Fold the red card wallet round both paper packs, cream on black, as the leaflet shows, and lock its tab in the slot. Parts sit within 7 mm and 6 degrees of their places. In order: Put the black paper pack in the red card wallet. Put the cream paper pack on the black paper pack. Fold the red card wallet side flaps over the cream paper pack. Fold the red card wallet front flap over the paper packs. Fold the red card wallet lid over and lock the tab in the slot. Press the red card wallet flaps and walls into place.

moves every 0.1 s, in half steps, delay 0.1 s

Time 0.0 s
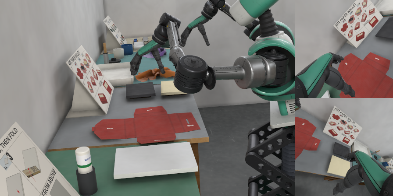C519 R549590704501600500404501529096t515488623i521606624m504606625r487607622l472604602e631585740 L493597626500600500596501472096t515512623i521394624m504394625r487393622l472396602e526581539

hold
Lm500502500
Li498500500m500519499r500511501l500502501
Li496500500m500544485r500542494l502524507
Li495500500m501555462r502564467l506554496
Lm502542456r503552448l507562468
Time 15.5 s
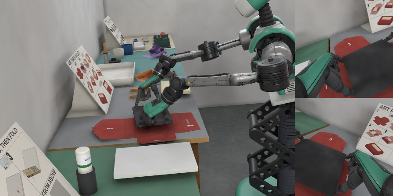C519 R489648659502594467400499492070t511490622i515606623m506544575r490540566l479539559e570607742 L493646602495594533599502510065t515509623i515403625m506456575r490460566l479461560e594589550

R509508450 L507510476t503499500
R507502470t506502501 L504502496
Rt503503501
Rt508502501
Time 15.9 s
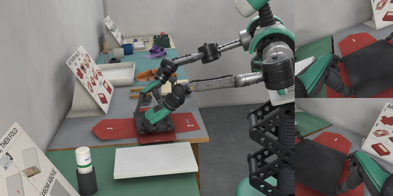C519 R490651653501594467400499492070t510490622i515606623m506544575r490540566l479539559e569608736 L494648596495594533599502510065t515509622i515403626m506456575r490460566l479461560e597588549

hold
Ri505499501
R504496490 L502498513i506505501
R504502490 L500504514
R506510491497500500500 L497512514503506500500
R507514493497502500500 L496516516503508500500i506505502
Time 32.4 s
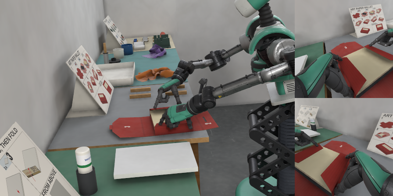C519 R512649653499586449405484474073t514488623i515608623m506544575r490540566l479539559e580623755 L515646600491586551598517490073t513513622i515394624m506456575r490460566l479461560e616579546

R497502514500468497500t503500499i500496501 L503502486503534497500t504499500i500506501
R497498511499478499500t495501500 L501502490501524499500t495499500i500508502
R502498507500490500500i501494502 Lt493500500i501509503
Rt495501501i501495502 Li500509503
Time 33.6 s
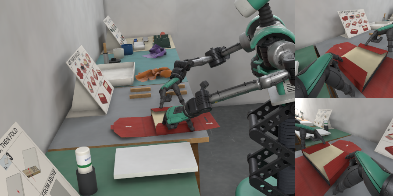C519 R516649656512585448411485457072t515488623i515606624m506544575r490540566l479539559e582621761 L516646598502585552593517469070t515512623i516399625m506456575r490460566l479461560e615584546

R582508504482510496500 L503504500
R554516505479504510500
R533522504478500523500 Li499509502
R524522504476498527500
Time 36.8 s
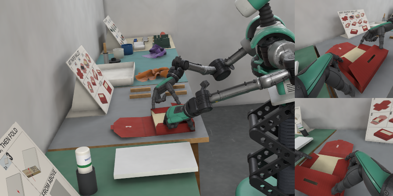C519 R507645651509576435400507494069t519487623i514600625m506544575r490540566l479539559e584633742 L516646598502585552593517469069t515512623i515401626m506456575r490460566l479461560e615584546

R497508500t495503500i500499500 Li499507501
Ri500498500
Rt494504500i499498501
Ri499497501 Lt500499500i499508502
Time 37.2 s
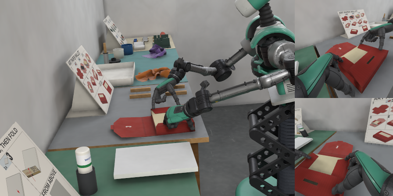C519 R507646651505577436400501494069t518487623i515598625m506544575r490540566l479539559e584634743 L516646598502585552593518469069t515512623i515401625m506456575r490460566l479461560e615584546

R500506500501500496500t493505500i499496501 Lt500493501i500510501
R501506501503502491500t493505501 Lt500488501i500513500
R504504504501508496500t494503500i500496501 L499500496t500485501i500511500
R506502508500516506500t495502500i499495501 L494492494t500487500i499513500
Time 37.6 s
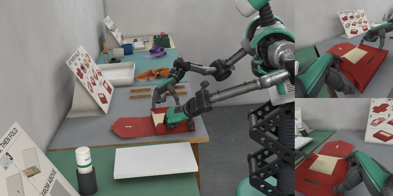C519 R508646651506577436400504495066t516491623i516599625m506544575r490540566l479539559e584634742 L516646598501585552593518469061t515506624i516402625m506456575r490460566l479461560e615584546

R507500510502518516500t496502500i499495501 L484480493499500496500t500487500i499514500
R507500510502520521500 L472470498499498496500t499487500i499513500
R506502508502522518500i500508498 L445474508500492492500t500488500i500512500
R506506511502524510500t495501500i500511498 L418484521503486489500m500500499r500500499l500500499
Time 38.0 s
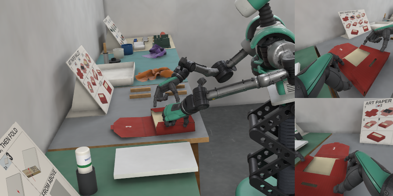C519 R508645653493577436400496506062t516491623i515594626m506544575r490540566l479539559e587637744 L513642597503585552594516469037t515489624i515418625m506456575r490460566l479461560e613584546

R504510510500526503500i500510498 L400494531503482486500t500502500i500501500r500500499l500499500
R503510511500526500500e513514490 L393498533503480486500t500499500i500502500r501500500l500500501
R503512508500524494500e507510490 L392498534503478486500t500492499i500510499r500500499l501500500
R503514506500518492500 L393500533503478486500t500499500i500501500r500500501l500501500
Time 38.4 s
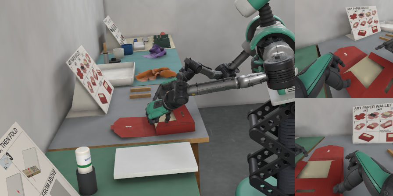C519 R509645655481576438403494523068t516491623i515605624m506544575r490540566l479539559e590640742 L496640603505584554598507479030t515484624i515424625m506456574r490460566l479461560e596588549

R500518503498510487500 L394504534503478486500t500497500i500503500
R497520500497504483500 L394508534503480486500t500502500i500496500m500500501r500500501e408516555
R494520497495498482500 L400514531501480487500
R494518494496494485500 L406516528500482489500t500501500
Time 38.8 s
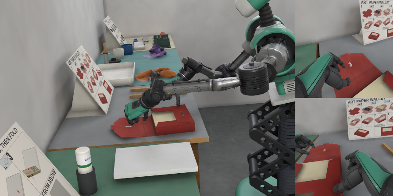C519 R509646657483577438405503531067t516492623i515604624m506544575r490540566l479539559e590641740 L475641610507582557600497493023t515480624i515428625m506456574r490460566l478461560e577594558

R497514492498486493500 L420522522501484490500
R497510489501482499500 L430522521501486493500
R497508489501480501500 L444522515500488494500
R496508490503484503500t494502499 L456518513500490494500
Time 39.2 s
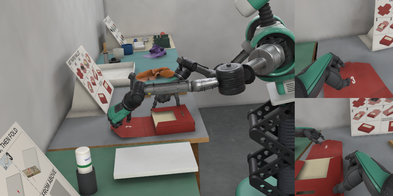C519 R509647655495576435403512522068t516491623i515604624m506544575r490540566l479539559e588639740 L458645615507580559599489503025t515481624i515426625m506456575r490460566l478462560e562596571

R498506493501490504500 L473510507500492497500
R499506496
Rt492504500 L497500497
Rt493504501
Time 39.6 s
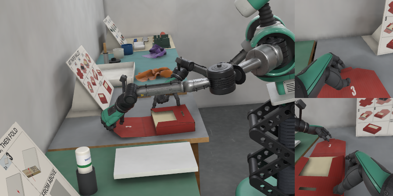C519 R508647654500576435402512514068t516490622i515604624m506544575r490540566l479539559e587638740 L452647617507580560599486508025t515481624i515426625m506456575r490460566l478462560e557598578

hold
Rt494504501
hold
Rt494503500 L499502499
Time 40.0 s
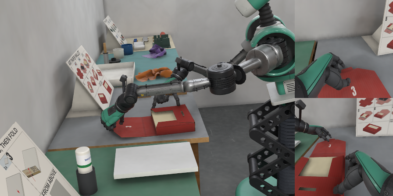C519 R508647654500576435402512515069t515490623i515604624m506544575r490540566l479539559e587638740 L452647617506580560599486508025t515481624i515426625m506456575r490460566l478462560e557598578

hold
L497502500
hold
hold
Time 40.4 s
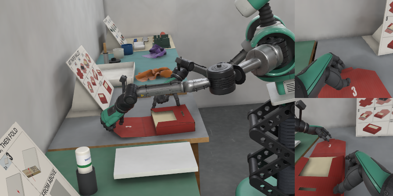C519 R508647654500576435402512515068t515490623i515604624m506544575r490540566l479539559e587638740 L452647616506580560599486509025t515481624i515426625m506456575r490460566l478462560e557598578

R500508500
hold
L499512501500500497500
L497526503500500492500
L504528504501500490500
L510518504
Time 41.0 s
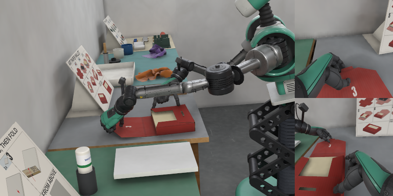C519 R508647654500576435402512515068t515491623i515604624m506544575r490540566l479539559e587638740 L452650617509580560598483508025t515481624i515426625m506456575r490460566l478462560e556599580

L516508501499498501500
L516504501499500507500
L514496500499500516500i499501501
L511490500498500525500t500497500i499502500e533490454
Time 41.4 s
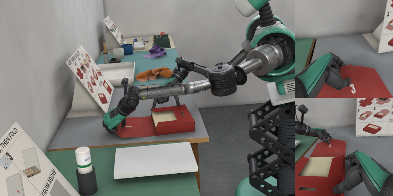C519 R508647654500576435402512515068t515491623i515604624m506544575r490540566l479539559e587638740 L454651617506580560599486509026t516481624i516424625m506456575r490460566l478462560e558599577

L511486500496500533500t500493499i501508499m500500498r500500498l501499499
L513486501498500537500t500488498i501514498m500500497r500500497l501500497
L516492501498500534500t500488498m500500497
L516496501496500530500t499493499i501511498m500500497r500500497l501500497
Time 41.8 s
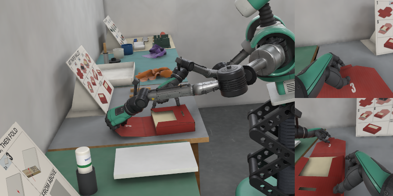C519 R508647654500576435402512514068t515490623i515604624m506544575r490540566l479539559e587638740 L455648617488580558599508509017t516473623i515427625m506456572r490460564l479461558e564598569

L516496501499500521500t499509501i500498500m500500503r500500502l500500501
L516498501502502513500t499512502i500494501m500500502r500500502l500500503
Rt494502499 L514502503502502507500t499514502i499494501
Rt495502499 L510502501499500504500t499509501i499497500m500500501r500500501
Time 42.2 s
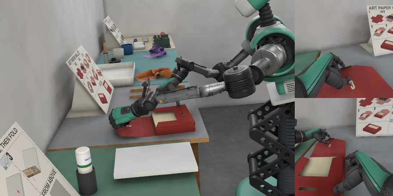C519 R508647654500576435402512514068t515490623i515604624m506544575r490540566l479539559e587638740 L458647617477579557597521509023t516478624i515425626m506456573r490460565l479461559e570598564

L506500500
Rt496503500 L499496496500500500500t500499500i500501500
Rt498503501 L491494489500500494500t500497500i500502500
R500508500501500501500t497502500 L487492479501500490500i500503500
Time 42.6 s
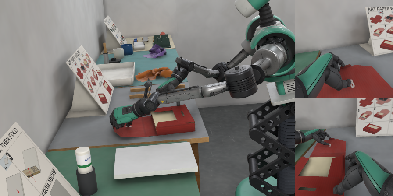C519 R508647654500576435402512515069t516490622i515604624m506544575r490540566l479539559e587638740 L459647617477579557597522509029t515483625i515423626m506456574r490460566l479461560e571597563

Rt496503500 L488492463503500480500
Rt496503500 L496502452504500470500
L501506442502500463500
L503508439504500462500
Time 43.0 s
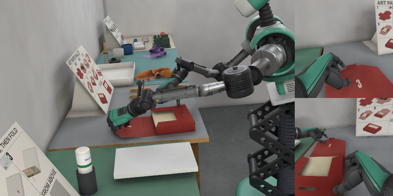C519 R508648654500576435402512514069t517490622i515604624m506544575r490540566l479539559e587638740 L458647610489580558599507509026t515481625i515425625m506456574r490460566l479461560e569598565

R499506499 L505508443504500465500
L503508450502500469500
L502504469501500479500
L500502486
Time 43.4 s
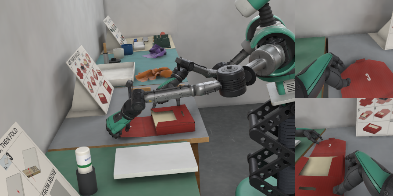C519 R508648654500576435402512514068t516490622i515604624m506544575r490540566l479539559e587638740 L459648599508579560598483509026t515481625i515425625m506456574r490460566l479461560e564598569

hold
hold
L500500500
hold
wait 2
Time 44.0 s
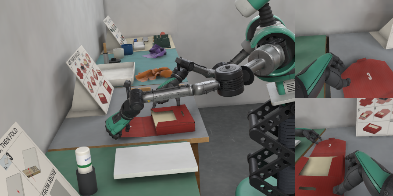C519 R508648654500576435402512514068t516490622i515604624m506544575r490540566l479539559e587638740 L459648598510579560598482509026t515481625i515425625m506456574r490460566l479461560e563598571

L501512501500500494500
L506522503501500490500
L510522507501500490500
L516512510
L520506508499502496500
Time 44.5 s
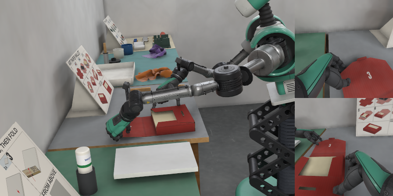C519 R508648654500576435402512514068t516490622i515604624m506544575r490540566l479539559e587638740 L460650599512578561597478509025t515481625i515426625m506456574r490460566l479461560e562598572

L520498508497502497500
Rt496502500 L517480505e517480480
L518460504497502500500i500501500
L527438501499500504500
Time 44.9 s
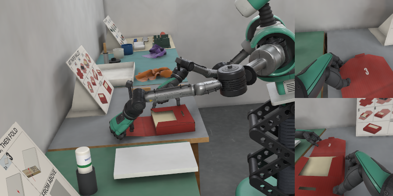C519 R508648654500576435402512514069t516490622i515604624m506544575r490540566l479539559e587638740 L464649600514579560597476509026t515481625i515425625m506456574r490460566l479461560e565597568

L540430502499500507500
L555422503499500507500
L569420506499502507500
L584428509
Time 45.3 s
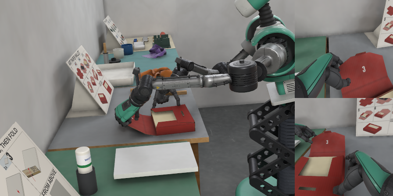C519 R508648654500576435402512514069t516490622i515604624m506544575r490540566l479539559e587638740 L471636601510580559598481509026t515481625i515425626m506456574r490460566l479461560e574591560

L592440508501502501500i500502500
L601454508
L606470508i500503500
L610490510501502501500
